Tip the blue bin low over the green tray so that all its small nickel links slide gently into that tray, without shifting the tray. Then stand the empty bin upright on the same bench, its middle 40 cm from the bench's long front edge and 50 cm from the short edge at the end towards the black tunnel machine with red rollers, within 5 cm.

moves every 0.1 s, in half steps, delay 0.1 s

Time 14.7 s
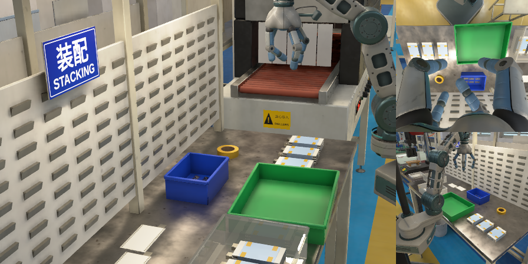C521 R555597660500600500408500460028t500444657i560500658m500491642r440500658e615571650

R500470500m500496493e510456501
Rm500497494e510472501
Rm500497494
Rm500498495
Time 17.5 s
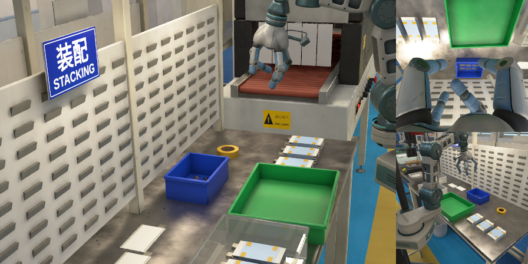C521 R540612658477597507411482458021t500444657i560500658m500484629r440500658e623563644

R470546493514458515500
R472544496518450514500
R475542494522448512500
R478540495523448511500
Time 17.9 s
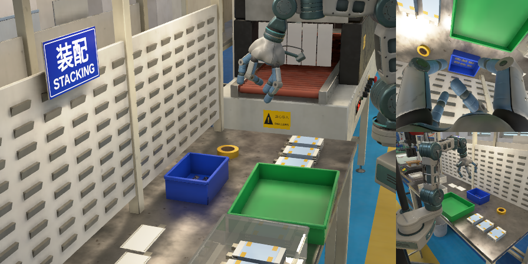C521 R533621657466594509430481431021t500444657i560500658m500484629r440500658e627563647

R479540497524450509500
R477542498524450504500
R476544496524448501500
R477542498525448499500
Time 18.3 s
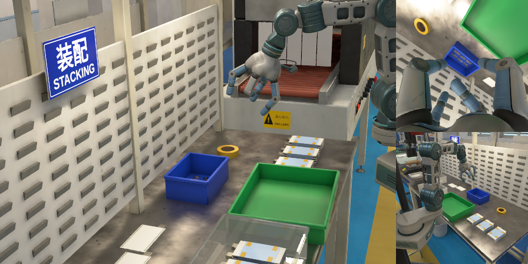C521 R527632656457590511466495406021t500444657i560500658m500484629r440500658e626563648

R480542498524450497500
R482544497525450494500
R482544497525450494500
R482542497525450494500
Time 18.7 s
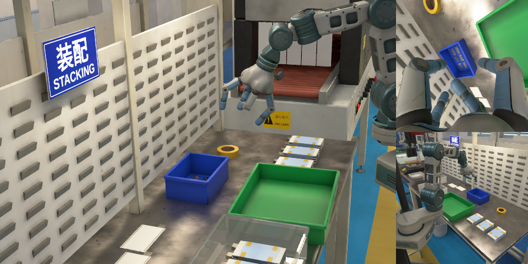C521 R523640655457590511499512401021t500444657i560500658m500484629r440500658e622564648

R482544497523450495500
R482544497523450495500
R485544498525450494500
R485544498525450494500
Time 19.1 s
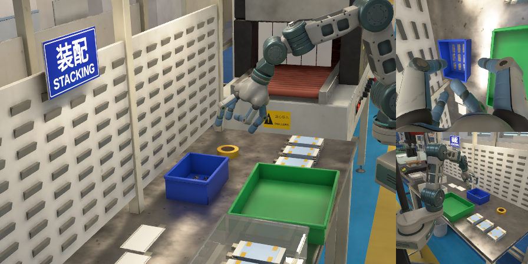C521 R519649655457590511536528411021t500444657i560500658m500484629r440500658e616566649

R485544498523452495500
R486544500523452495500
R487544498525450494500
R489546497525450494500
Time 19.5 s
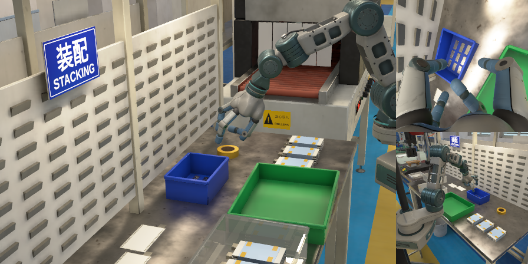C521 R515660654457590511570540441021t500444657i560500658m500484629r440500658e608569649

R489546497523452495500
R490546499521456496500
R490542499517464497500
R493536500511478498500
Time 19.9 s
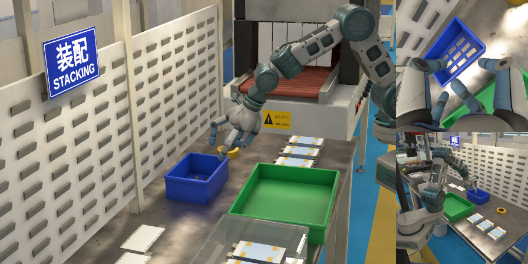C521 R513670654457590511585544473021t500444657i560500658m500484629r440500658e602573649

R496526498504490500500
R499512498
hold
R501500502500500500500
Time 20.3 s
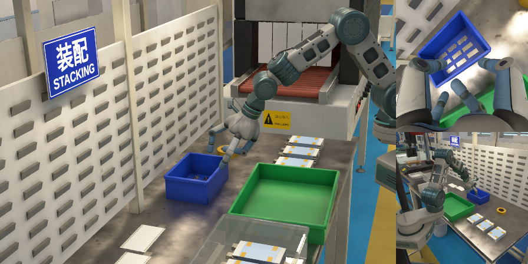C521 R512674654457589511587545478021t500444657i560500658m500484629r440500658e600574649

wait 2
R499502498500506500500
R496506498500512500500
R492522495500516500500
R490538495500516500500
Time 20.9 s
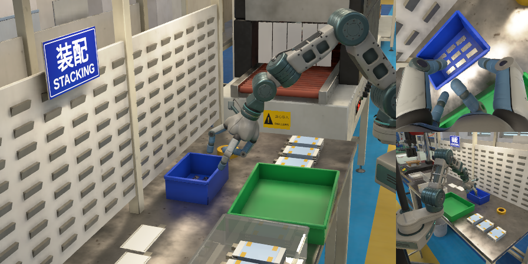C521 R512676653458590514585544472021t500444657i560500658m500484629r440500658e598576647

R492558498500512500500
R493570500
R494564501
R494550501
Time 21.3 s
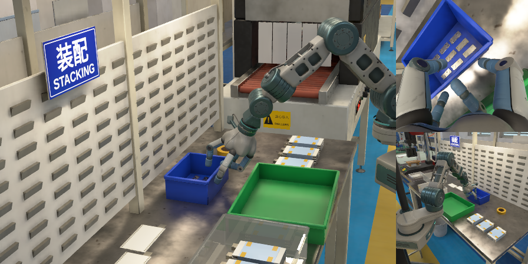C521 R510689653459590516584544467021t500444657i560500658m500484629r440500658e590582645

R497534502
R498522501
R498510501
hold
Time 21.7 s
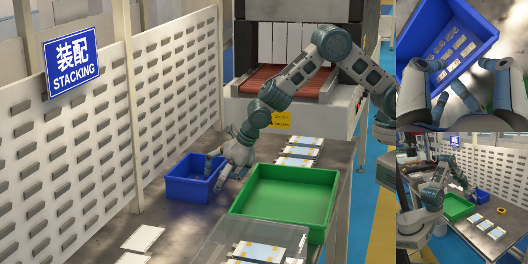C521 R509695653459590516583544467021t500444657i560500658m500484629r440500658e587585645

hold
Rt500512500
Rt500515504
hold
Rt500514503
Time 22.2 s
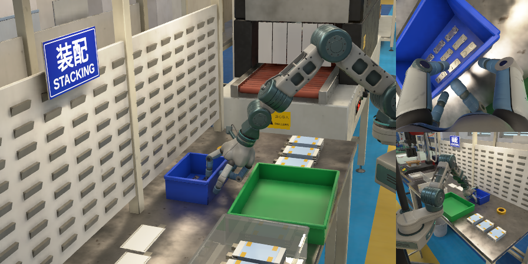C521 R509695653459590516583544467009t500455660i560500658m500484629r440500658e587586645

Rt500519499
Rt500521497
Rt500522495
R503500501t500521494
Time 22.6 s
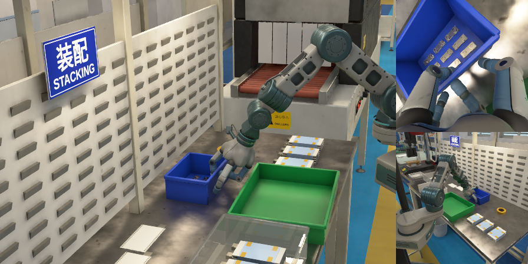C521 R509695654458590516583545467000t500475660i560500658m500484629r440500658e587586645

Rt500522493m500499500
Rt500521492m500497499
Rm500494497
Rm500492496
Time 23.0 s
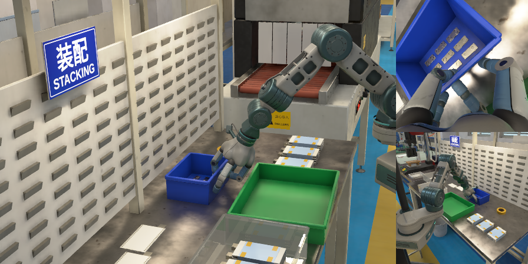C521 R509694654458589516583545467000t500478662i560500658m500486631r440500658e587585645

R502502499
R498494501m500492496
R495478503
R495448503
R498426501500502500500
R507418493501512502500m500497496
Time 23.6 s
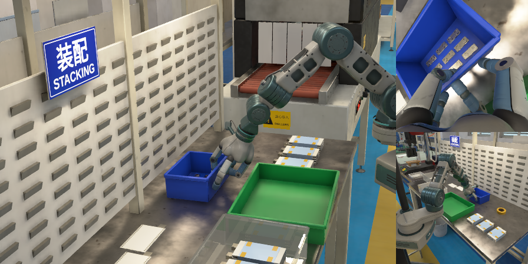C521 R508687654459590516584544467000t500477662i560500657m500485632r440500657e591581645

R516426483501526502500m500496494
R520450476501534502500m500494491
R524472474500538500500m500492490
R528484473499538498500m500490489r499500500
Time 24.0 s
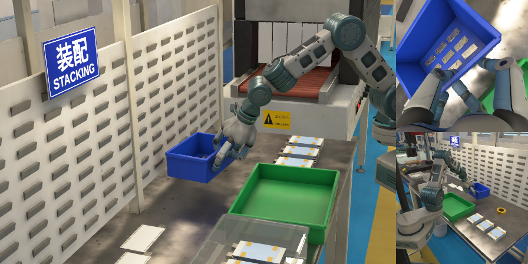C521 R511675651462590522577544454000t500478661i560500657m500486631r440500657e595577641

R530484472497538495500m500491490
R530478472492536491500
R527474476488534488500
R527470479485532488500
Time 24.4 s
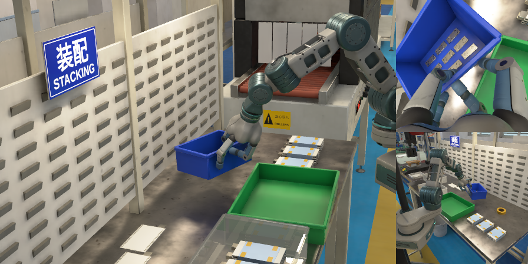C521 R518672646474592528563538433000t500478662i560500657m500486630r440500657e596576635

R527468479483532487500
R526468477481530488500
R526470477479530489500
R527470479480530491500
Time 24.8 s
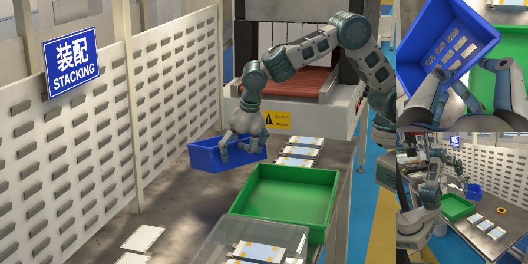C521 R525665640490598518546521414000t500478662i560500657m500486630r440500657e597574636

R526470481480532491500
R527472479479532492500
R528474480478530495500
R528474480476530496500
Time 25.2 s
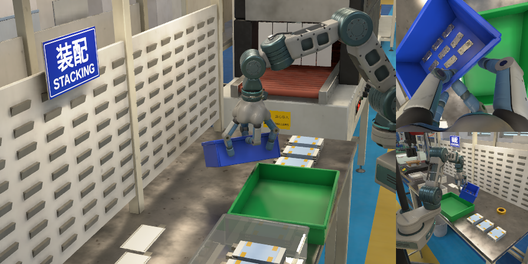C521 R530660636499600506527506404000t500478662i560500657m500486630r440500657e599573639

R530474479476530496500
R530474479477532498500
R530476479476532499500
R530478479475530501500
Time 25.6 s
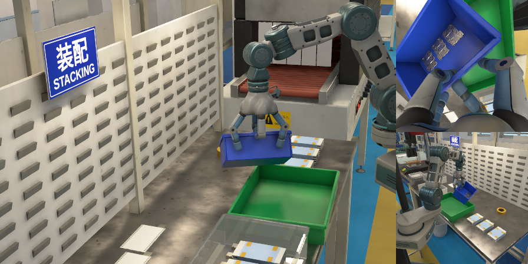C521 R536654630500599487501487401000t500478662i560500657m500486630r440500657e606569645

R528480480476530503500e535484511
R530482479476532503500
R530484477476530503500
R532488480477530505500
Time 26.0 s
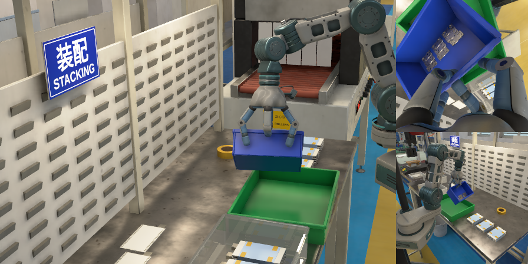C521 R541651625494596473481472406000t500478662i560500657m500486630r440500657e612566647

R532490480476530508500m500497499
R533490477473526510500m500495498
R531492478471520511500m500494497
R524494485471510513500m500492496r500500501
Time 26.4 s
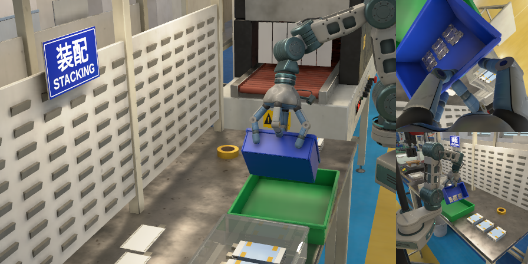C521 R548649620481589458464454419000t500478662i560500657m500486630r440500657e623563648

R518494491472504512500i500500501m500492497
R510496496479500511500
R504496500485500507500
hold
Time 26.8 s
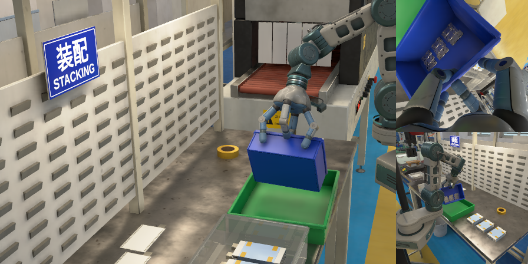C521 R551647618471576442466435432000t500477662i560500658m500484631r440500658e628563653

hold
hold
R503504505497498502500
R506510510491498505500
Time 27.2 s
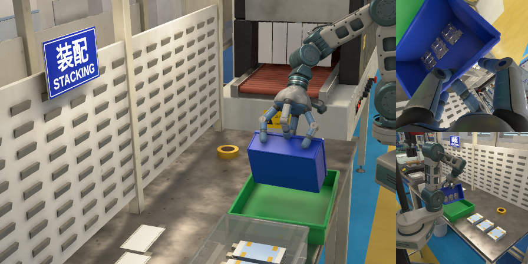C521 R551647617470575441466434433000t500476662i560500658m500484631r440500658e628563653

R510518520485500507500
R514524527480500510500
R514528531477500512500
R516526533475500513500
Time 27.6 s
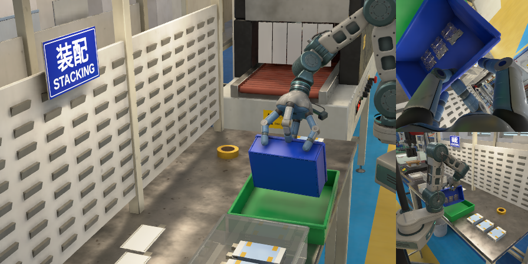C521 R553651621467567433470426440000t500476662i560500658m500484631r440500658e624564659

R516522530476500510500
R515518528479500511500
R513512525482500509500
R512508523484500508500
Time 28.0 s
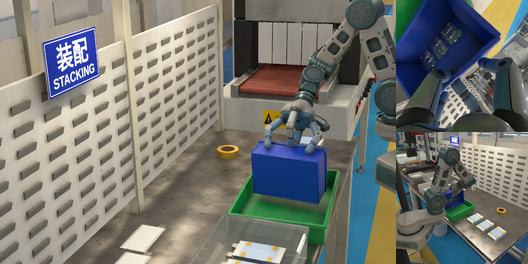C521 R556656627462552423477414454000t500476662i560500658m500484631r440500658e617569674

R513504520484500508500
R512502523482500509500
R512498523482500509500
R512498523484500508500
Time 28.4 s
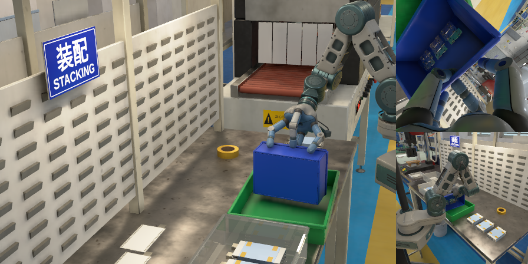C521 R558657632459539418482408465000t500476662i560500658m500484631r440500658e613575685

R513498520484500508500
R513498520484500508500
R512500523484500508500
R510500524484500508500
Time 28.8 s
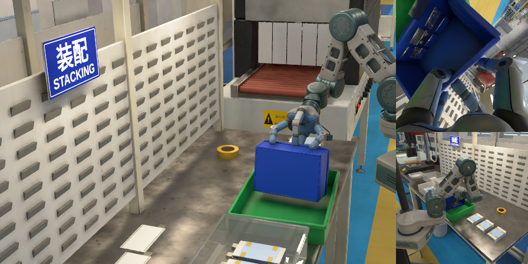C521 R561656637457525414489403477000t500476662i560500658m500484631r440500658e611585698

R512500523482500509500
R511500521482500509500
R512502519485500507500
R508502516487500506500
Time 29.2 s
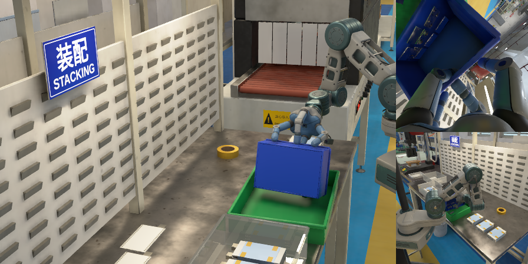C521 R563656641456513411494401488000t500476662i560500658m500484631r440500658e611592705

R506500513490500506500
R505500509493500504500e501516506
hold
hold
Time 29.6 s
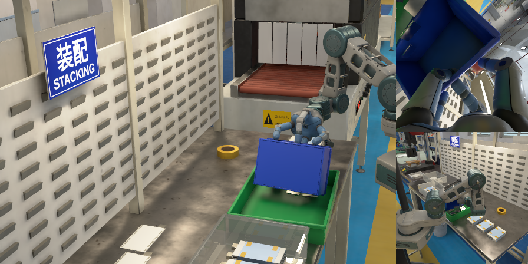C521 R564657645455505411498400495000t500476662i560500658m500484631r440500658e611598710

hold
hold
hold
R496490493505500497500
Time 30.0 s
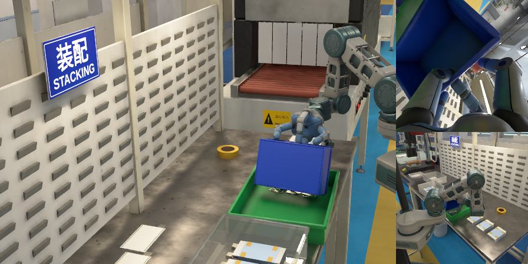C521 R564657644455505411497400496000t500476662i560500658m500484631r440500658e611598709

R492480484511500495500
R487468468520498490500
R482462459528500485500
R478460453533500484500
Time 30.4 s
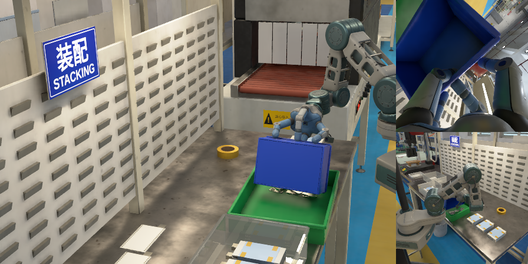C521 R563653641456514411493401487000t500476662i560500658m500484631r440500658e612588702

R477464451534500483500
R475472452536500482500
R474476455536500482500
R471478457534500483500
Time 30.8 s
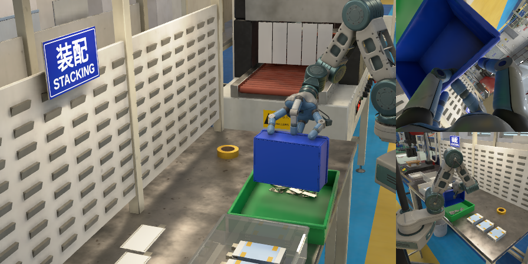C521 R557646629461545420479411460000t500476662i560500658m500484631r440500658e621567669

R468482463534500483500
R462490469535500485500
R457496477535500485500
R454502486536500482500
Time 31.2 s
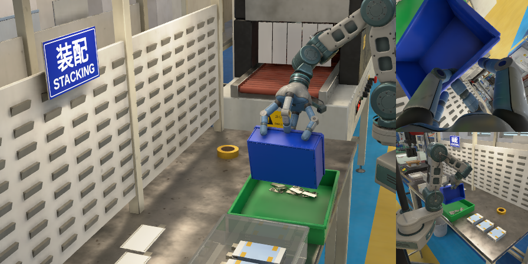C521 R550644622468569435469427438000t500476662i560500658m500484631r440500658e624564652

R449506494536500482500
R448510504535496485500
R450514510535492485500
R451518516535490485500
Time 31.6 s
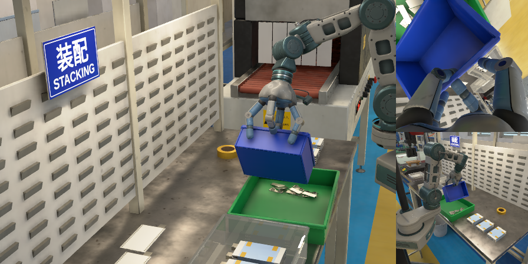C521 R541646622477585452463447424000t500476662i560500658m500484631r440500658e618565647

R455522518535486488500
R458526524535484488500
R460528527535484488500
R462530530536484490500
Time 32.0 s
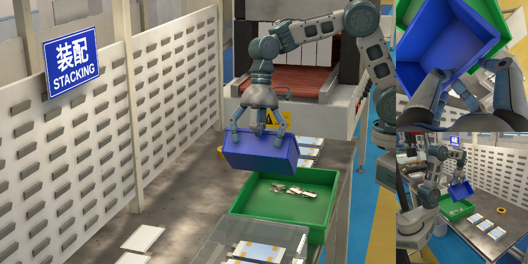C521 R530651627492597476468475409000t500476662i560500658m500484632r440500658e602570642

R463532532537482491500
R464534534537482491500
R467538537536482494500
R468542539537482496500
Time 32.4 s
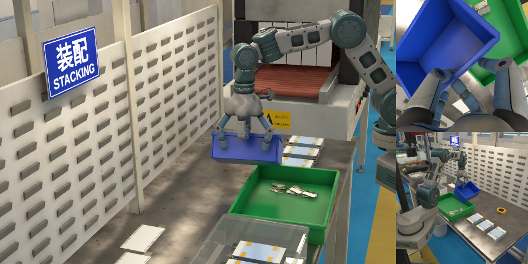C521 R522658635500600500479500402000t500476662i560500658m500484632r440500658e591577635

R471544541539482495500
R471546541540482496500
R471548541540482496500
R469544549538480497500
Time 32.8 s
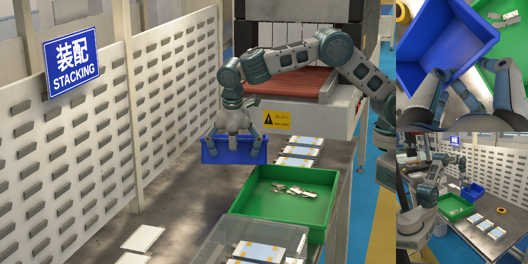C521 R515667644502597526492526404000t500476662i560500658m500484632r440500658e580590624

R466544556535476500500
R465548562524472501500
R466554556512472500500
R478566537504480500500
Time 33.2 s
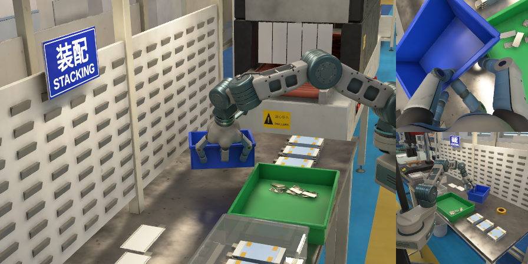C521 R508675653497590542506543410000t500476662i560500658m500484632r440500658e575598622

R492576517
R500568504
R502552503
R502534503
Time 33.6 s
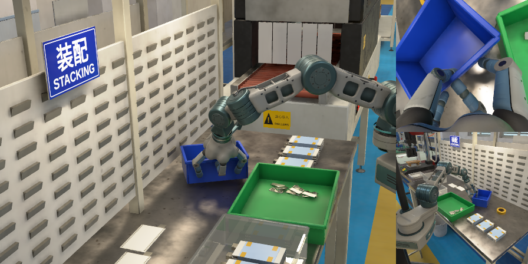C521 R505689658494590544513544411000t500476662i560500658m500484632r440500658e572603626

R501518502
R501506502
hold
hold
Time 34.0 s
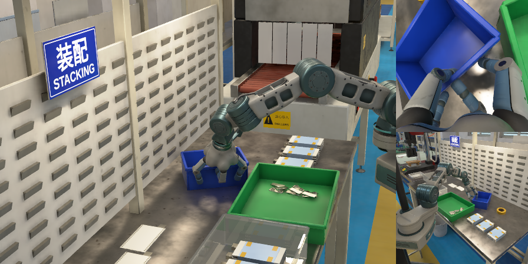C521 R506694658493590544513544411000t500476662i560500658m500484631r440500658e572605626

Rt500488498i500500499m500499496r500500499
Rt500484499m500500495
Rt500486498
R500500500t500481500m500501499
Rt500480498m500500501
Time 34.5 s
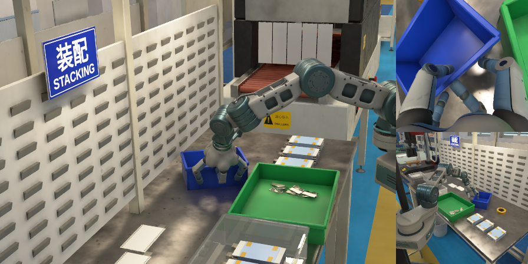C521 R506694658493590544514544411003t500461661i560500657m500484627r440500657e572605626

Rt500480498m500500502
Rt500483497m500500502
Rt500491498
hold
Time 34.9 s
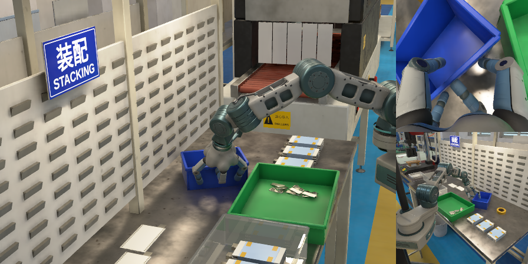C521 R506694658493590544514544411027t500437658i560500657m500484629r440500657e572606626

hold
R501486494t500503500i502500500m500519515r498500500
R503468489t500491500i514500500m500569530r487500500
R503438489t500479500i525500500m500599526r475500500
R503412493t500474501i527500501m500583516r473500501
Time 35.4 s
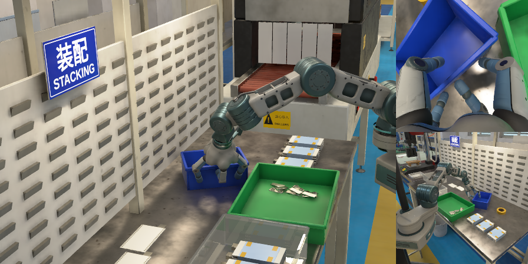C521 R506690657493590544514544411068t500432658i567500658m500519653r434500658e573602625

R512396493t500483500i522500499m500552500r477500499
R524396490t500490499m500526496r487500499
R540410485
R551430483i502500500
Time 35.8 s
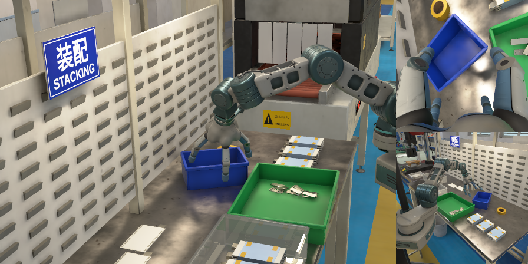C521 R508671655492590543514544411158t500410658i591500658m500587660r408500657e577594624

R545454486
R534474491
R517490497
hold
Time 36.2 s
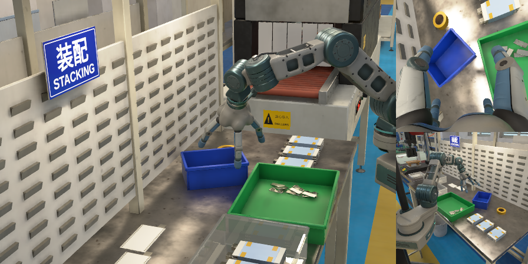C521 R517660652492590544514544411160t500407657i594500657m500593658r406500657e586583623

R502500499
hold
hold
hold
